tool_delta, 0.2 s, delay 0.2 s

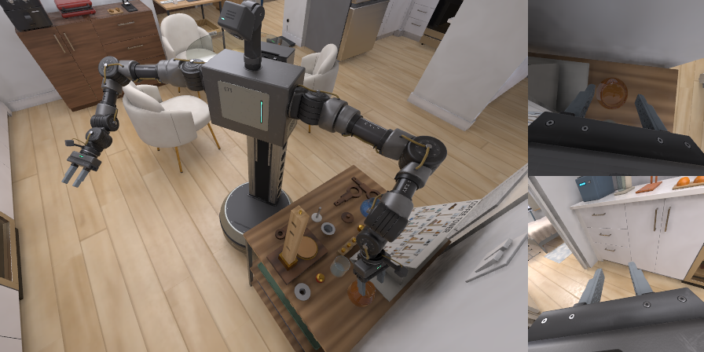R -754 763 589, -31 33 -89, -94 0 33, 44. L 370 821 225, 20 91 -37, -88 0 -48, 72. Base. Camera 953, 2 77 64, 100 -2 0

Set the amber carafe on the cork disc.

R500500500 L486499527500500500500 B500500500
